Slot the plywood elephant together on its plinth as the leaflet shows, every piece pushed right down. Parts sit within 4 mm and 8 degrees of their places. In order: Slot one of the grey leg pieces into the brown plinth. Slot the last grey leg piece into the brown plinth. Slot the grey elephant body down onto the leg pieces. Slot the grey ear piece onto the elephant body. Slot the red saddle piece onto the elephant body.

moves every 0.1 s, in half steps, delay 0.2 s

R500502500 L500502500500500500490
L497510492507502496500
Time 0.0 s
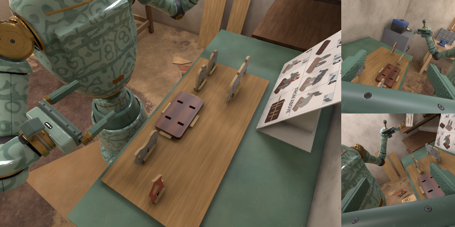C554 R451592329560508579576526440110e374635319 L534585445472507404404490527110e501634512

L492522481516506492487
L489534469525510486500
L488542460530510483490
R498502501 L486548449531510482500
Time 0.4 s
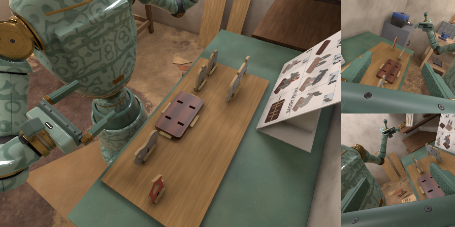C554 R451592329560508579576526440110e374635319 L532589441469519407405492530090e503630514

L485556443531510482490
L484562439531512482500
L484564434531512482490
L482568433533510481500e548444490
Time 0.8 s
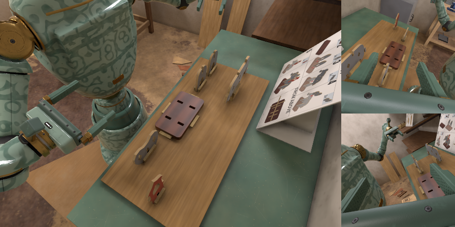C554 R451592329560508579576526440110e374635319 L529600429465544417407497537070e510621517

L484570434533510481490e553442480
L486570438531510482500e555448464
L489570443530510480490e552472447
L491568449529510481500e545498430
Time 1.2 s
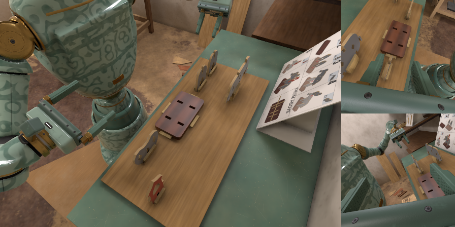C554 R451592329560508579576526440110e374635319 L525615415466568435411498545050e521609512

L491564456530508483500e541508423
L492558465528508484500
L495550474522508486500
L497538485513504491500
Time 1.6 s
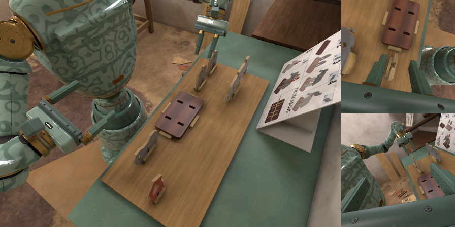C554 R451592329560508579576526440110e374635319 L523630405471584454414499552040e529610497

L497526495
L499514498
hold
hold
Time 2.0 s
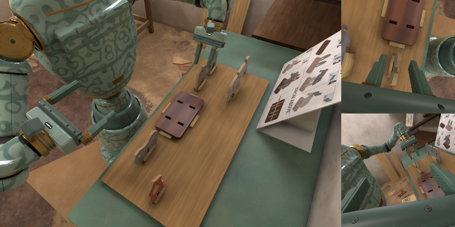C554 R451592329560508579576526440110e374635319 L523635403474588460415499553040e530612493

L498506501
L496528505502502499500
L495552508502502499493
L496566505
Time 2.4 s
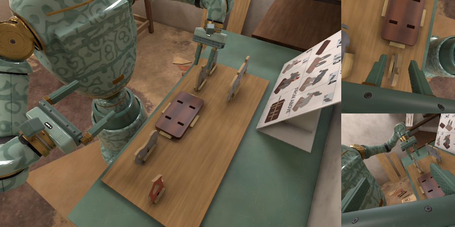C554 R451592329560508579576526440110e374635319 L523638403474588461416499554040e530612494

L499570503500500500492
L500560500
L500544500
L500524500
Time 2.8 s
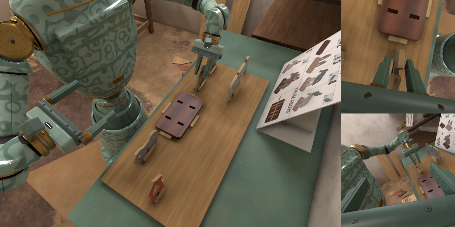C554 R451592329560508579576526440110e374635319 L522652404473588461416499554026e527617496

hold
L498502501
L498502501499500498474
hold
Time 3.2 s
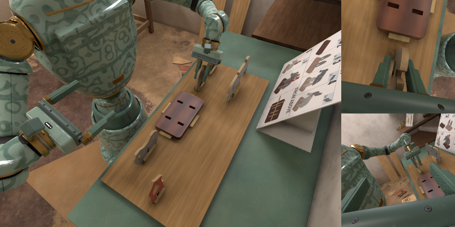C554 R451592329560508579576526440110e374635319 L522654404473588461416499554026e526618496

hold
hold
L500496500
L500474500
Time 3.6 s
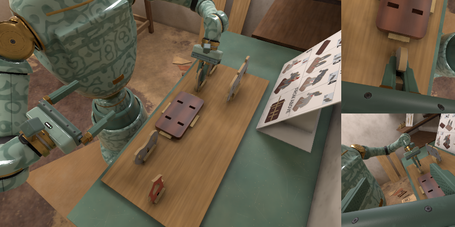C554 R451592329560508579576526440110e374635319 L522655404474588461416499554009e526618497

L499452498500496500500
L494454487500482500500e507496486
L488468477500470500500e503510479
L485482469500464500500
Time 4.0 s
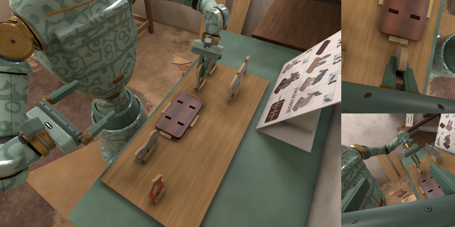C554 R451592329560508579576526440110e374635319 L522647403476588459413499549009e527616495

L485488467498462501500
L482490464498464501500
L479492461498464501500
L478494459500464500500
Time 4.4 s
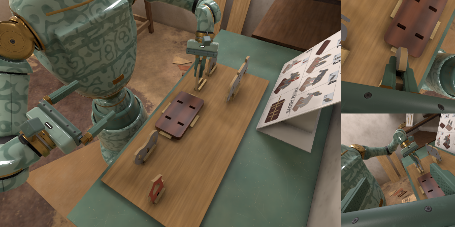C554 R451592329560508579576526440110e374635319 L518643396488588455403499524009e528620489

L477494458500462500500
L475494454498462501500e511500436
L473496451498464501500e516486433
L473498451498464501500e518474429
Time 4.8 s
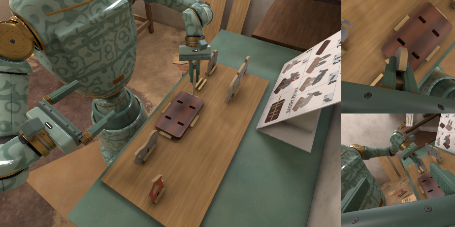C554 R451592329560508579576526440110e374635319 L514641386501588453400499496009e529622476

L473500451498464501500e519464426
L471500452499464503500e522444424
L471500452499464503500e523426421
L473502455499464503500e514424419
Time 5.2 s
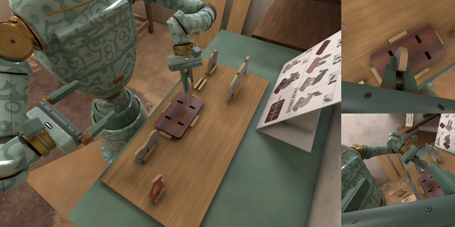C554 R451592329560508579576526440110e374635319 L508641375514588455405499469009e533615461

L476504459501464502500e503430417
L475504461501462502500e493440419
L476506463499462503500e483448423
L479506468498464501500e480456429
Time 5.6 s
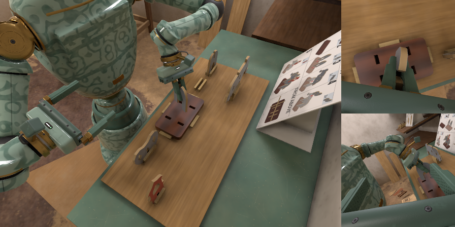C554 R451592329560508579576526440110e374635319 L503641366526588461417500444009e534600443

L481506471500464500500e476460434
L483508478501466502500e475464443
L485506481501470502500e477468453
L490508488500478500500e483478466
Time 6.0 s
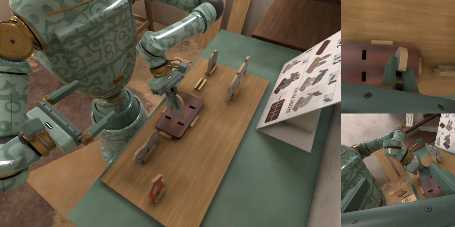C554 R451592329560508579576526440110e374635319 L499643359536588469436500423009e529592429

L495508492500486500500e489484479
hold
L497502499
hold
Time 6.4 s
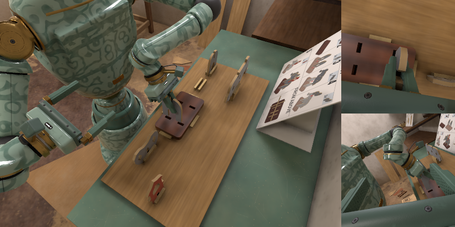C554 R451592329560508579576526440110e374635319 L498644357539588474445500416009e526589423

hold
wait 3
L501502502
hold
hold
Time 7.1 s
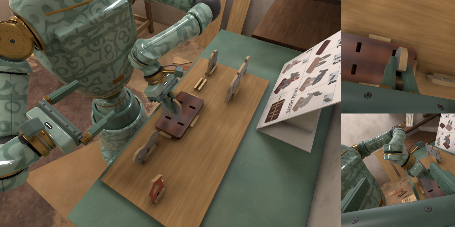C554 R451592329560508579576526440110e374635319 L498644357539588474445500416009e526589423

L498502501
hold
L501506502500498500500
L504516502502498499500e498494497
L506522501503498498500e497492495
L506522501e497492495
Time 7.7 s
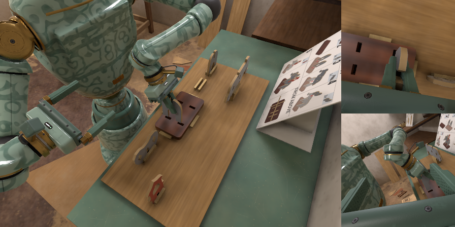C554 R451592329560508579576526440110e374635319 L498645357540588475446500416009e526589423

L504518502502500499500e498492497
L501512502e498490497
L498510501e498490497
L498508501e501488497
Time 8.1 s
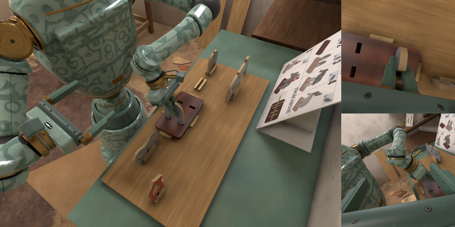C554 R451592329560508579576526440110e374635319 L499649357541588476446502416009e526588422

L500508500e501488497
L500510500e499490498
L498508501e499492498
hold
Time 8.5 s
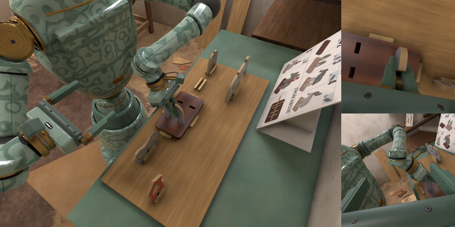C554 R451592329560508579576526440110e374635319 L499651357541588476446502416009e525586422

L498504501
L498502501
hold
L498504501
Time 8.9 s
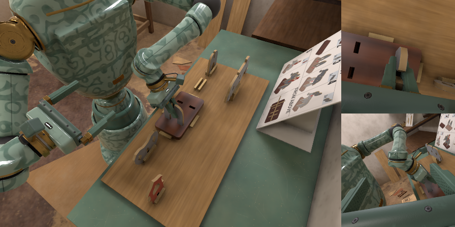C554 R451592329560508579576526440110e374635319 L499651357541588476446502416009e525586421

L498510501e499494498
L498514501e498490497
L498514501e498490497
L498510501e498492497
hold
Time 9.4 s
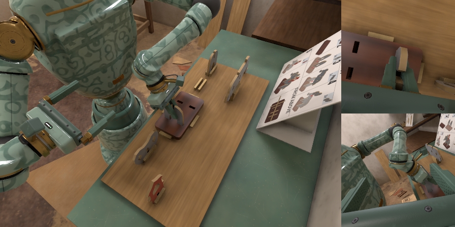C554 R451592329560508579576526440110e374635319 L499653357541588476446502416009e525585421

hold
hold
L499510503500500500531
hold
hold
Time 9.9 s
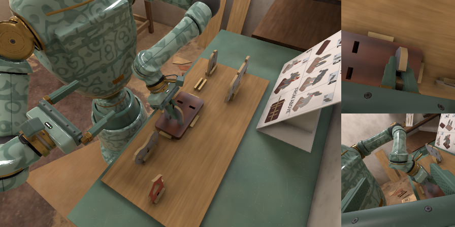C554 R451592329560508579576526440110e374635319 L499653357541588476446502416009e525585421

hold
L498498501
L493476504e499464498
L487450509500498500500e496442498
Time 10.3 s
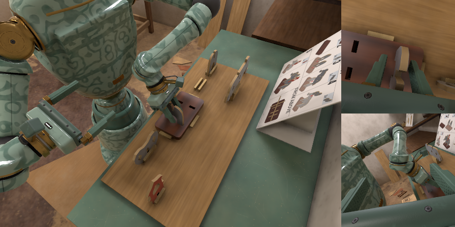C554 R451592329560508579576526440110e374635319 L499654357541588476446502416040e525585421

L483426518500494500500e498434504
L484414530500490500500e500434512
L496422541501478502500e501440516
L509436547501468502500
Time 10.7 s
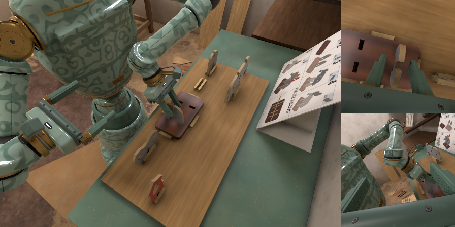C554 R451592329560508579576526440110e374635319 L496641360542588477449502414040e524572421

L519452552502464499500
L525462557502462499500
L531472563500462500500
L538480566500462500500
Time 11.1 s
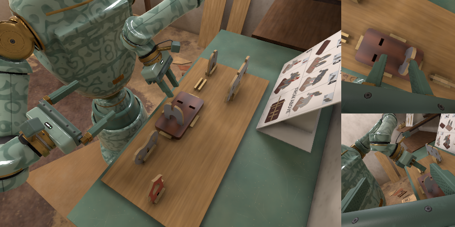C554 R451592329560508579576526440110e374635319 L499628370546588487469502405040e526564426

L542488568503462501500
L544492572503462501500
L548498574500462500500
L551504574500464500500
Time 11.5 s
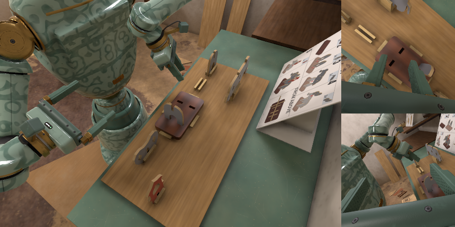C554 R451592329560508579576526440110e374635319 L507623384547588500497502400040e531561437

L553508575502464499500
L552510573502462499500
L551514572500462500500
L551516572500462500500
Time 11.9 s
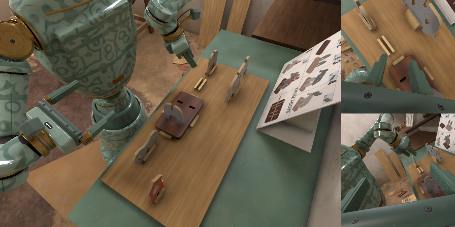C554 R451592329560508579576526440110e374635319 L518624400546588513524502403040e536562452

L550518570500464500500
L547520565500464500500
L544522560502462499500
L541522557502464499500
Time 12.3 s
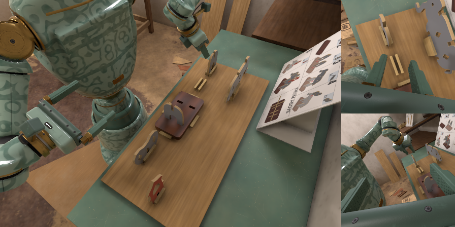C554 R451592329560508579576526440110e374635319 L529627416540588524550501413040e538566468

L537522550500464500500
L532524546500464500500
L527522537500468500500
L521520529500472500500
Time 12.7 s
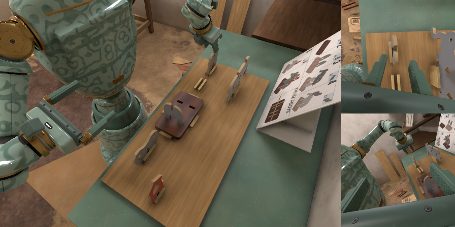C554 R451592329560508579576526440110e374635319 L537631427532588535572501430040e538570478

L513520520500480500500
L509518513502488499500
L504510507
hold
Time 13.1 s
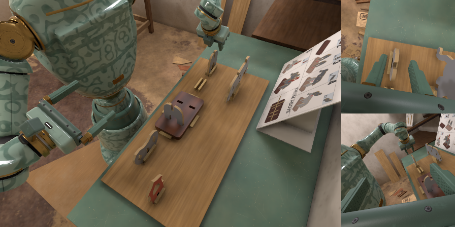C554 R451592329560508579576526440110e374635319 L541636433525588540583502444040e538573481

hold
L498526501500500500500
L497550502502498499493
R500502500 L497564502
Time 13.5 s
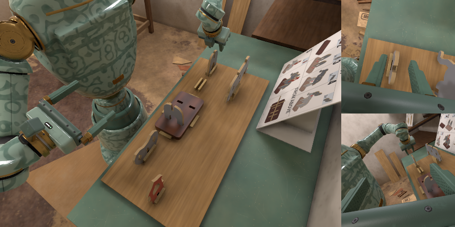C554 R451592329560508579576526440110e374635319 L542637434525588541584501446040e538574481

L497566499500500500492
L499556498
L500542500
L498524501
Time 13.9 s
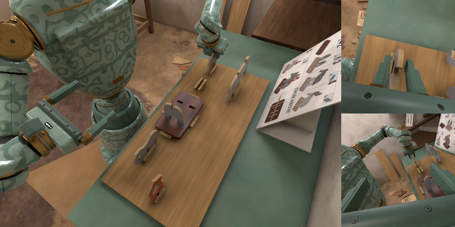C554 R451592329560508579576526440110e374635319 L541650434525587542584502446026e539581479

hold
hold
L500500500500500500474
hold
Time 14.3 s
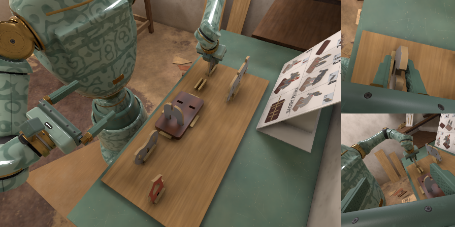C554 R451592329560508579576526440110e374635319 L541654434525587542584502446026e539583479

hold
hold
L500498500
L500474500
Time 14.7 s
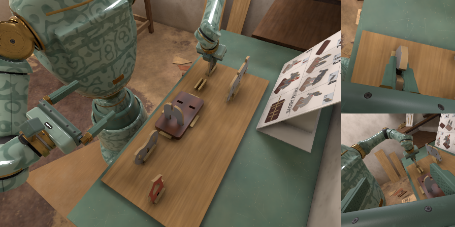C554 R451592329560508579576526440110e374635319 L541654434525587542584502446009e539583478

L498452497500504500500
L491454487500518500500
L488470474500532500500
L485482467500536500500
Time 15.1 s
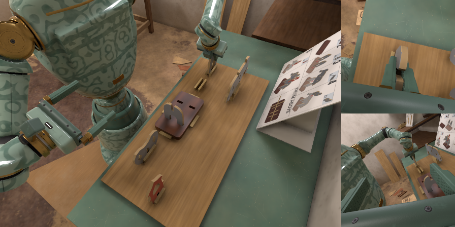C554 R451592329560508579576526440110e374635319 L541647433526588541583502444009e539578479

L482488462500536500500
L480490458499538498500
L476492456499538498500
L474494453500536500500
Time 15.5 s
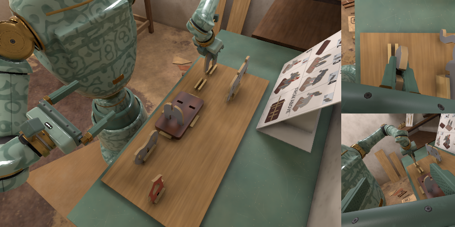C554 R451592329560508579576526440110e374635319 L538643425536588533565502424009e540575473

L473496448498536501500
L471498445498538501500
L468498444500538500500
L467498442500536500500
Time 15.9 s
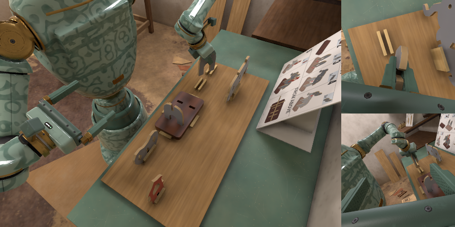C554 R451592329560508579576526440110e374635319 L532641414543588521541501409009e540574464

L466500441498536501500
L467502442498538501500
L468502444500538500500
L468502444500538500500
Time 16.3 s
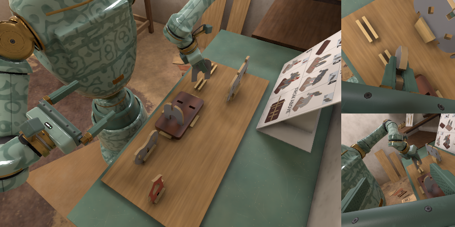C554 R451592329560508579576526440110e374635319 L525641402547588508514502401009e538573454

L470504446500536500500
L470504450498536501500
L472504454498538501500e493494478
L474506457497538499500
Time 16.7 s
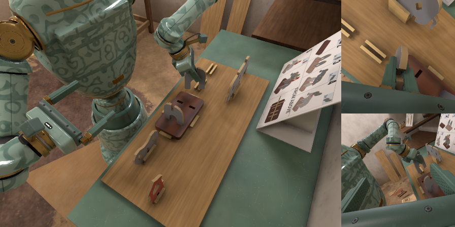C554 R451592329560508579576526440110e374635319 L519641389547588495486502401009e536573445

L477506460499536498500
L480506465500534500500
L484508472500530500500
L488510482498522501500
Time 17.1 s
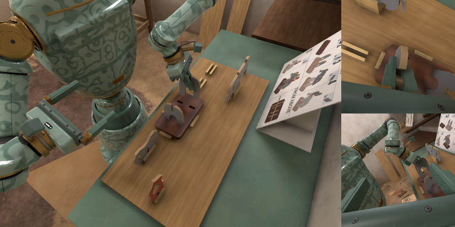C554 R451592329560508579576526440110e374635319 L514642380544588482459502409009e535573442

L491510489498516501500
L494506494
L499502498
hold
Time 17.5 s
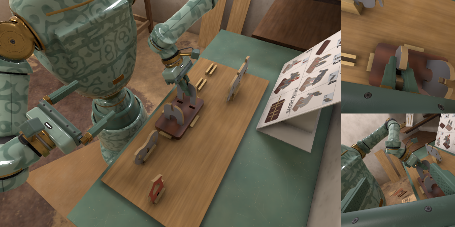C554 R451592329560508579576526440110e374635319 L511644376540588475445501416009e535575441

hold
L497518502
L495534503502498499500
L495530503
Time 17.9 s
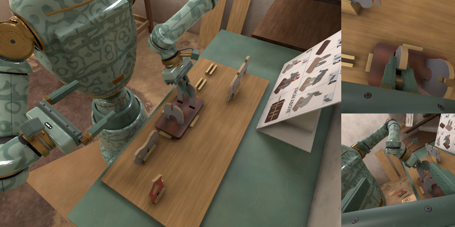C554 R451592329560508579576526440110e374635319 L511645376540588475446501416009e535576441

L499516503
L499508503
L501508502
L500510500
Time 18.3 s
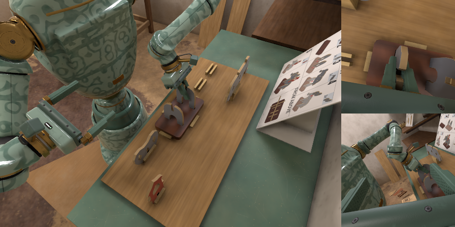C554 R451592329560508579576526440110e374635319 L511649377541588476446502416009e535578440

L500510500
hold
hold
hold
